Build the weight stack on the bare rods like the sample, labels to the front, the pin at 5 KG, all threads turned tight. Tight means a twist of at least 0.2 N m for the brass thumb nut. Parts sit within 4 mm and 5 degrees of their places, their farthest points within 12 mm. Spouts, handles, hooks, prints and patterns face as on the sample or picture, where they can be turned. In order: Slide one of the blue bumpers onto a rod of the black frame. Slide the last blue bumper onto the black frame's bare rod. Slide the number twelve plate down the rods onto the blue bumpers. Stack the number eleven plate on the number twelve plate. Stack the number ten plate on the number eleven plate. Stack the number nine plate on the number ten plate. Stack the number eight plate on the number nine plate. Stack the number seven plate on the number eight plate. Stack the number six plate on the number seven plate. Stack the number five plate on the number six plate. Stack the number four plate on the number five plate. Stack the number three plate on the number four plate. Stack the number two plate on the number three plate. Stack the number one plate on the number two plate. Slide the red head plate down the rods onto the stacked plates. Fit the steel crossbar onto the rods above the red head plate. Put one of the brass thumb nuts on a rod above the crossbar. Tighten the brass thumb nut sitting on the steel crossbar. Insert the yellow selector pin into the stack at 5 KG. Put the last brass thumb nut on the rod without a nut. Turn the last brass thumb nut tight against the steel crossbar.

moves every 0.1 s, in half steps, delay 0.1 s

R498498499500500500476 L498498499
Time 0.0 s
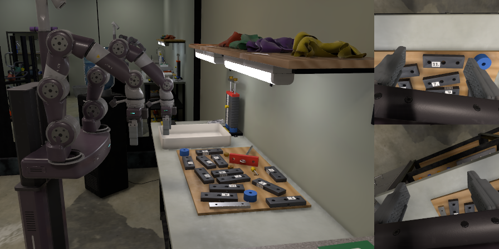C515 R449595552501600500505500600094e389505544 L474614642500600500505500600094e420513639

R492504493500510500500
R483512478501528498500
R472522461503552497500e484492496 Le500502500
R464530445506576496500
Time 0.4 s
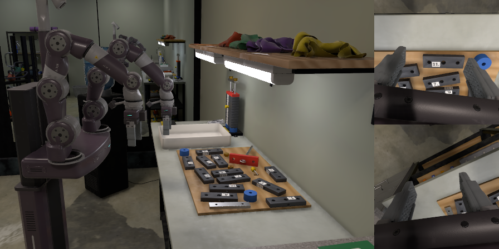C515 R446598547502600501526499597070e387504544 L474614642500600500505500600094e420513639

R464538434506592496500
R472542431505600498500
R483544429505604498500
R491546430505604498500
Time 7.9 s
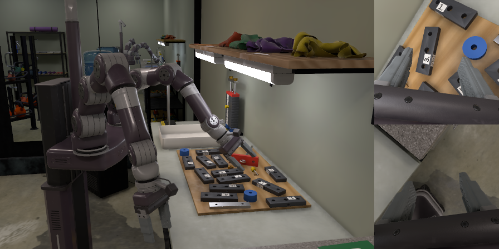C515 R476630450518598489448500415070e440522494 L564628568574567488445549432074e479541600

L521514452439422480500
L509518456437424479500
L500524461438430477500
L494546472454448482500
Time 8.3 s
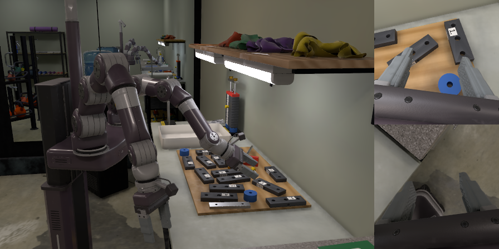C515 R476630450518598489448500415070e440521494 L568633558584553506498514401074e477557588

L493564484470468488500
R499498504 L495564496485484494500
L497550501
L497528501
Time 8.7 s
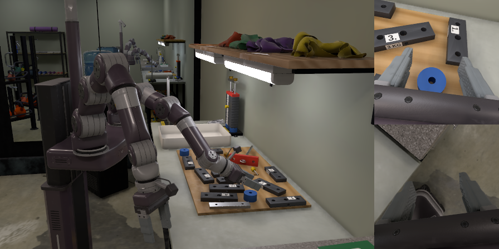C515 R476630450518598489448500415070e440521494 L567645556586550512514500401074e477573585

hold
L497498501
hold
hold
hold
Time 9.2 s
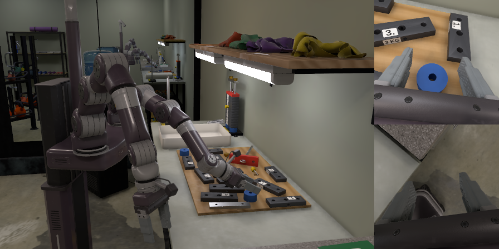C515 R476630450518598489448500415070e440522494 L567647555586550512513501401074e477574584

L499496504
L498496506
hold
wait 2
L496510500498500499500
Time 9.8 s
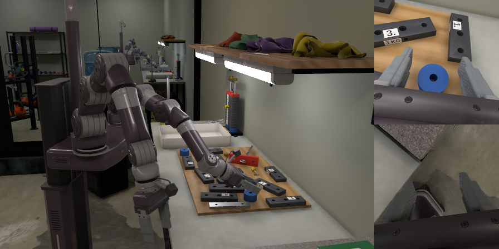C515 R476630450518598489448500415070e440522494 L567646556586550512513501401074e477574585

L492524499
L491532501
L495532502
L499530504
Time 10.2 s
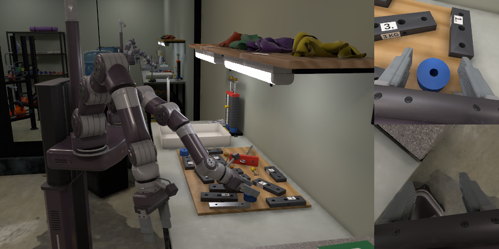C515 R476630450518598489448500415070e440522494 L566652555586550511513500401074e476580584

L499522504
L497512503
hold
hold
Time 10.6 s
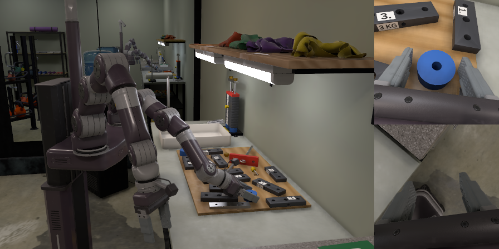C515 R476630450518598489448500415070e440521494 L566656556586550511513500401074e476583584

hold
L499498504500500500460
L499498504500500500460
L499498502500500500460
L499498502498500499490
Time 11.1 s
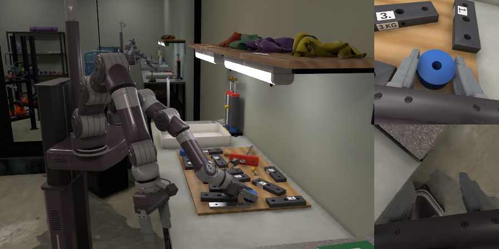C515 R476630450518598489448500415070e440522494 L566656556586550511513500401051e476583584

L497486501498500499490
L497462503500500500490
L499444502
L499442504
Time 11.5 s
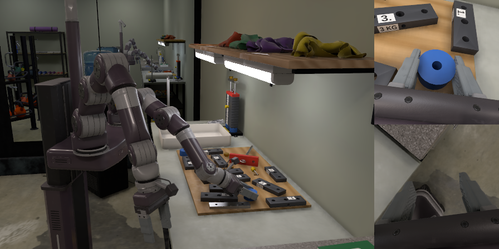C515 R476630450518598489448500415070e440522494 L566652555586550511513499401051e476577584

L499456504
hold
L499494502
hold
